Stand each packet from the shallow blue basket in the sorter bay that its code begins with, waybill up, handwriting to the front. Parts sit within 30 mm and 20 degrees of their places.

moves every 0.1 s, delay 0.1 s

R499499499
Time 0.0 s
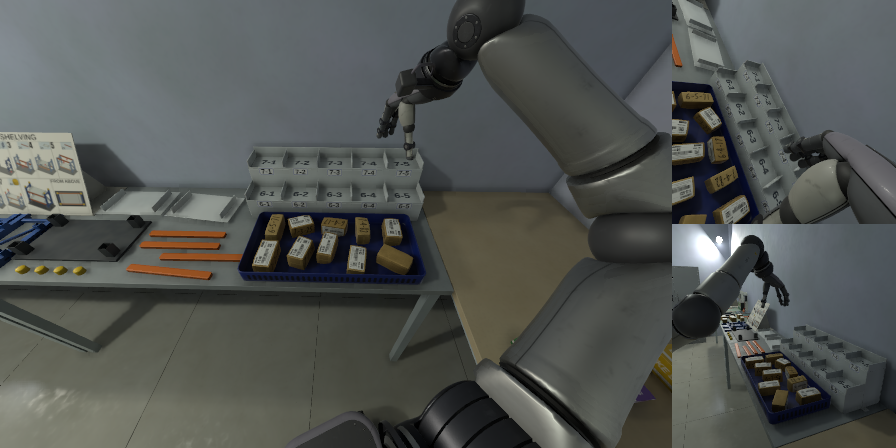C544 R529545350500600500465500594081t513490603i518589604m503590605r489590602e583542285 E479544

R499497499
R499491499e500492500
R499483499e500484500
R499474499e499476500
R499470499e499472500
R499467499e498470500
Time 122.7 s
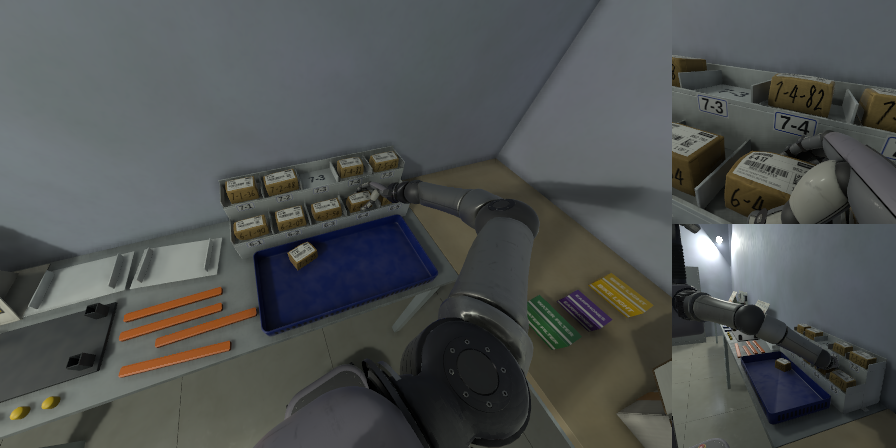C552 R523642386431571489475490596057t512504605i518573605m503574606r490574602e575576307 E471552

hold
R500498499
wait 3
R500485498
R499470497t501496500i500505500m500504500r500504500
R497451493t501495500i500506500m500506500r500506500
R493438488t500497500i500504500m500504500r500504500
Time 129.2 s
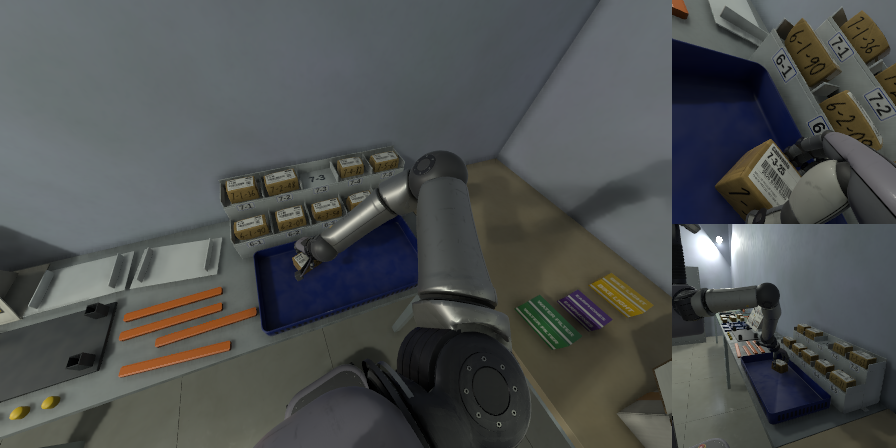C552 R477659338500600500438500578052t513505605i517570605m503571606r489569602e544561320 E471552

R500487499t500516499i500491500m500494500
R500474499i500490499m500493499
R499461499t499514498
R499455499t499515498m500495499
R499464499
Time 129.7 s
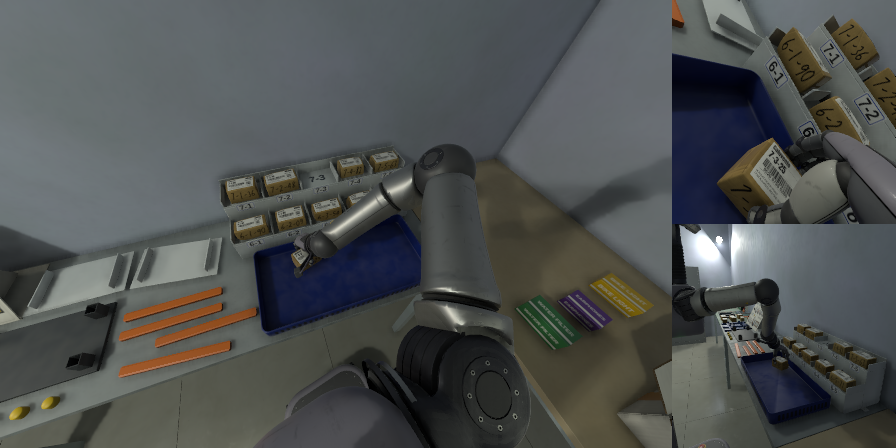C552 R477653338500600500438500578050t513507605i518570605m503570605r489570602e545556319 E471552

hold
hold
hold
R499498499
hold
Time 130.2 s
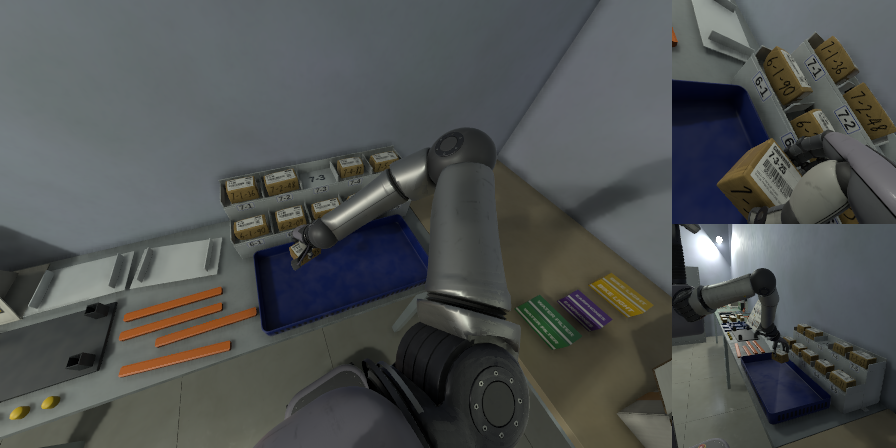C552 R477644338500600500438500578050t513507604i518570605m503570605r489570602e547549316 E471552

R500496500
R500480505500502500500
R501460512500504500500
R502442520500507500500e500452477
R504432528500510499500e497446471
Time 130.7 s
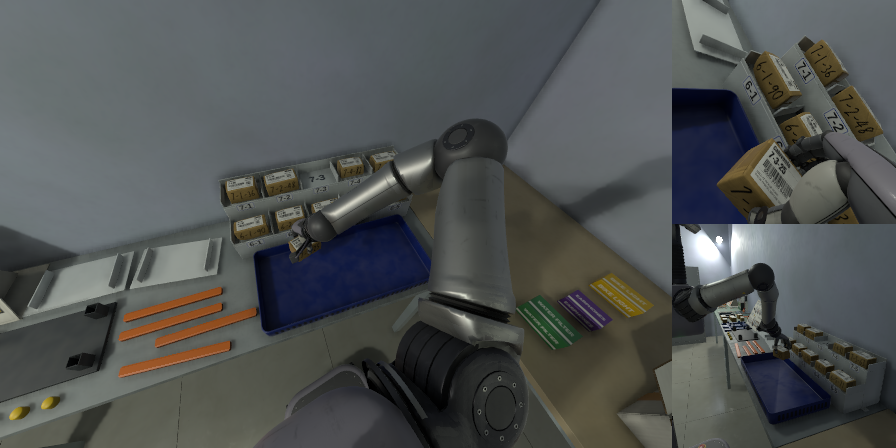C552 R477637340500600500440500580050t513507604i518570605m503570605r489570602e548545315 E471552

R505429537500512499500e494449470
R506431545500513500500
R507438554500514500500
R509446561500514500500
R509458568500513500500e496508507
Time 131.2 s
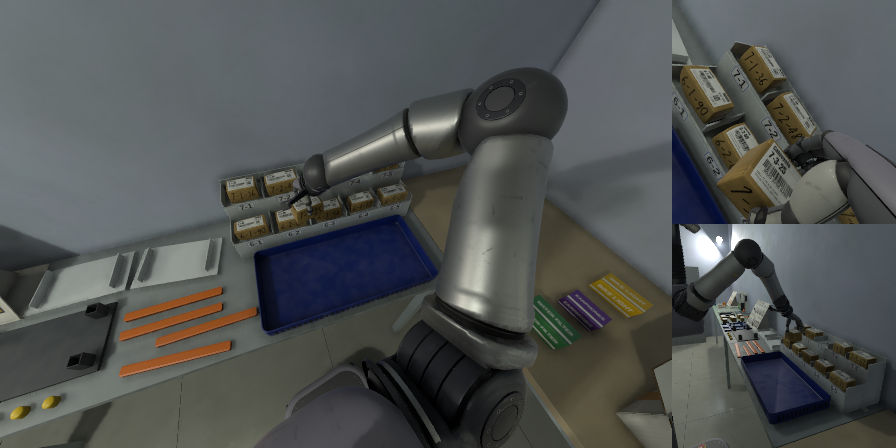C552 R480611358501600500454500589050t513507604i518570605m503570605r489570602e546528305 E471552

R510471572500511500500e493521517
R510489574500509500500e487532524
R510505572500507500500
R508522562
R505534548
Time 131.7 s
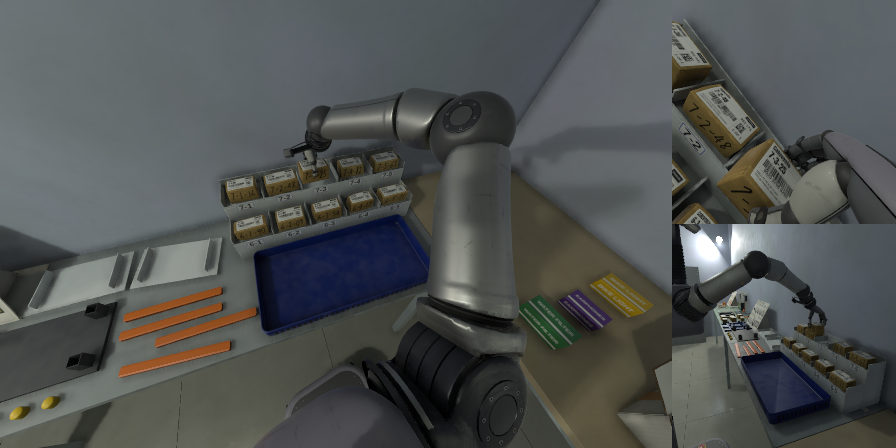C552 R484604386501600499466501594050t513507604i518570605m503570605r489570602e542535311 E471552

R503538532
R501536518
R500528509
R499521503t500512499i500494500m500497500
R499513501t500504500i500498500m500499500r500499500
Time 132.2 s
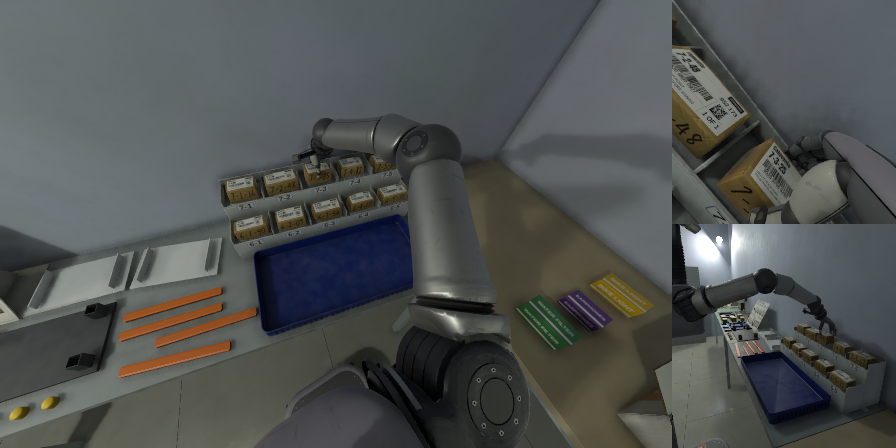C552 R486617397501600499467501595050t513507604i518570605m503570605r489570602e535549318 E471552

Rt500499500i500501500m500501500r500501500
Rt500498500i500502500m500502500r500502500
Rt500497500i500503500m500503500r500504500
Rt500496500i500504500m500504500r500505500
Ri500504500m500504500r500505500
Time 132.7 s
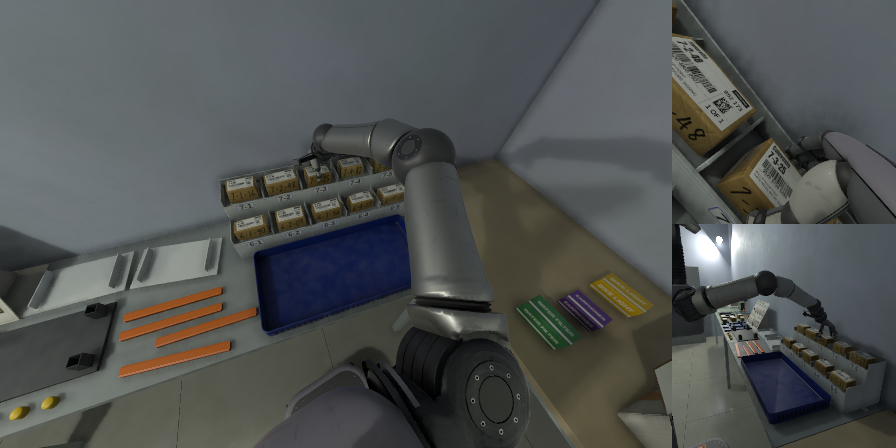C552 R485620398501600500467500595056t513504604i518573605m503573605r489573603e534550318 E471552

Rt500498500
hold
R499497498t500501500r500499500
R500486497r500499500
R500474495t500497500i500504500m500504500r500504500
R504468486t500495500i500505500m500506500r500506500
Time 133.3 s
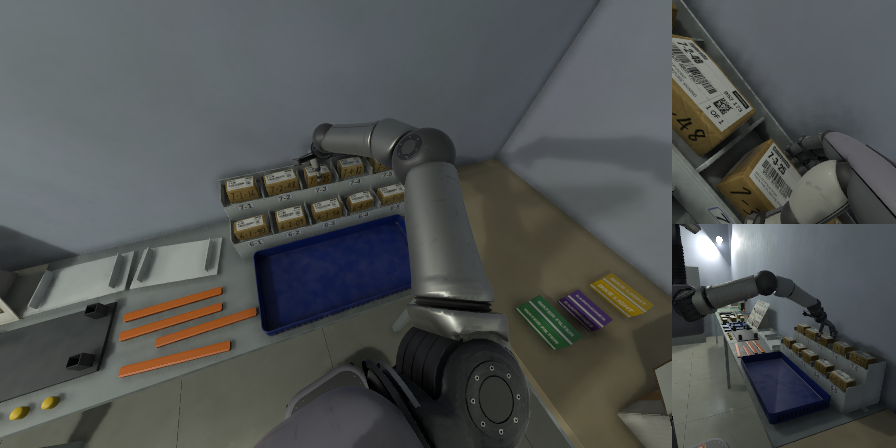C552 R485619398501600500467500595062t513502604i518576605m503576605r489576603e534550318 E471552

R508468474t500497500i500503500m500503500r500504500e523471487
R514474457t500491499i500507500m500509500r500509500e533463480
R519483441t500491499m500509500r500509500e539459473
R523493429t500493499i500507499e539458467
R524501423e538463465
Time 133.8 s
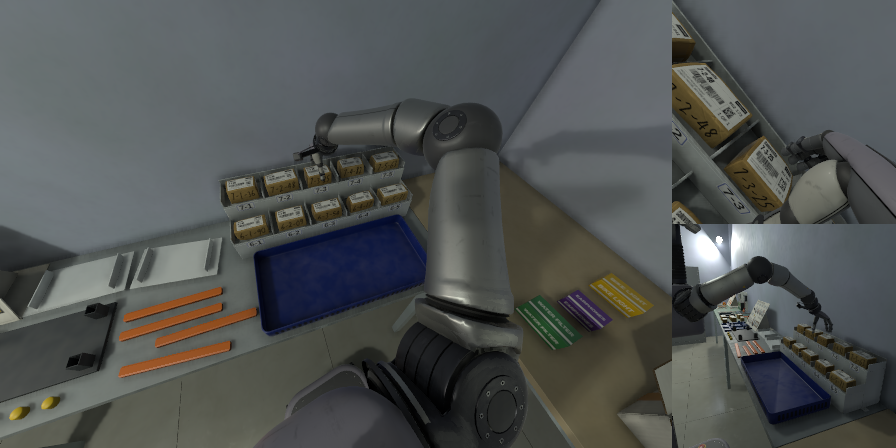C552 R489609387501600500468500595081t513492604i518586605m503586606r489587603e543538312 E471552

R525508421e536470465
R525513421e536479468
R525518422e537489472
R524521426e538499478
R519521436e534506485
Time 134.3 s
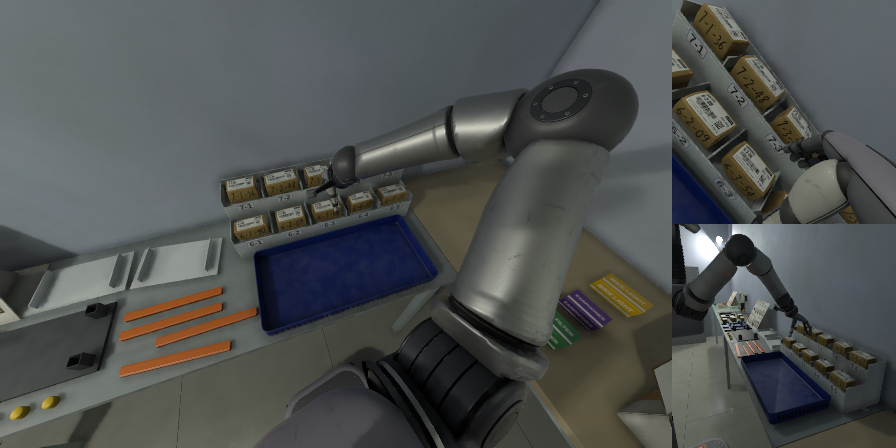C552 R499612357501600501468500595081t513490603i518589604m503590605r489590603e558526299 E471552

R514519449e527510491
R508514468
R504508483
R501503493
hold
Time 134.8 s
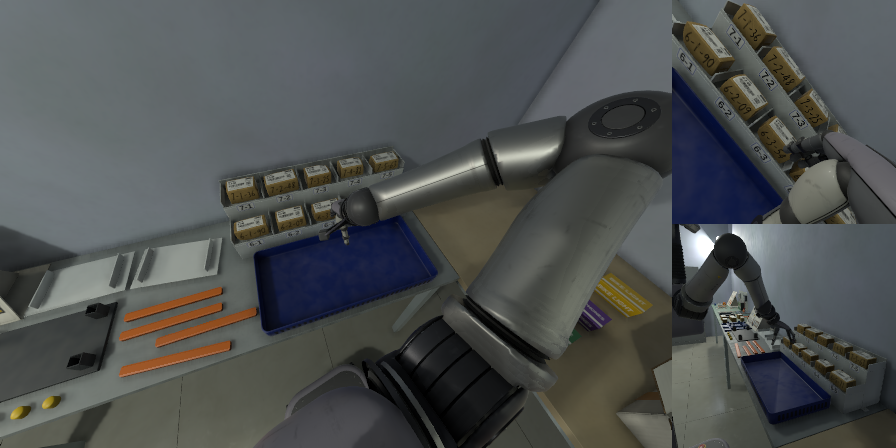C552 R504619338500600500468500595081t513490603i518589604m503590605r489590603e568529295 E471552

hold
hold
hold
hold
hold
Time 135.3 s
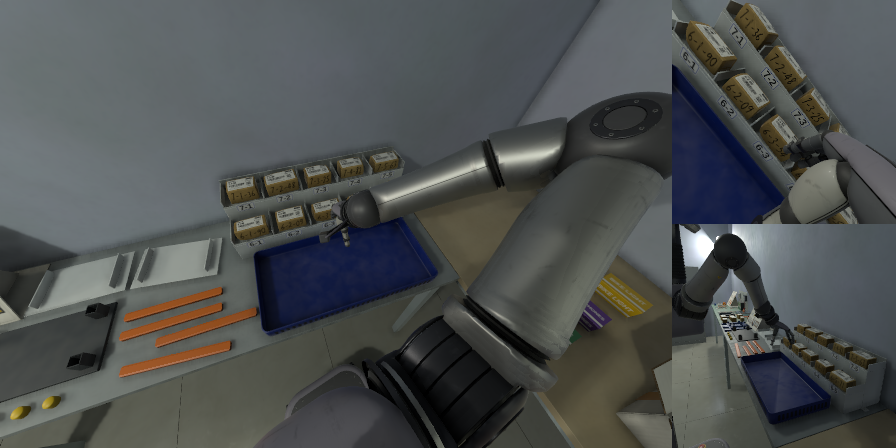C552 R505619338501600500468500595081t513490603i518589604m503590605r489590603e568529295 E471552

hold
hold
hold
hold
hold
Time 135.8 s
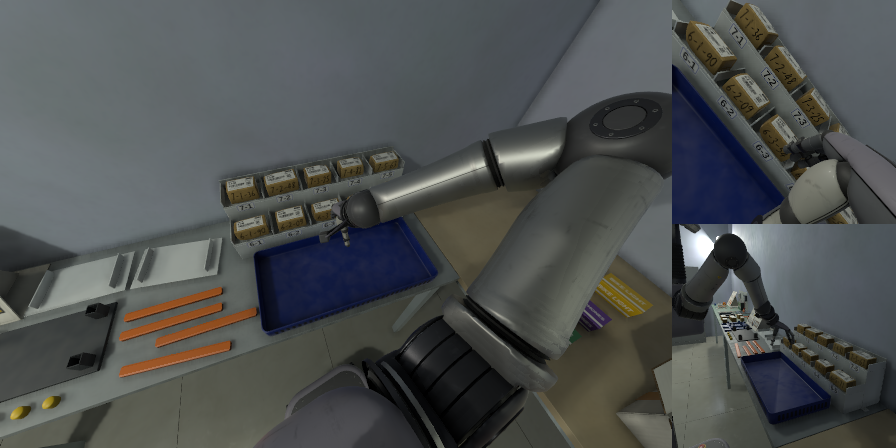C552 R505619338501600500468500595081t513490603i518589604m503590605r489590603e568529295 E471552

done
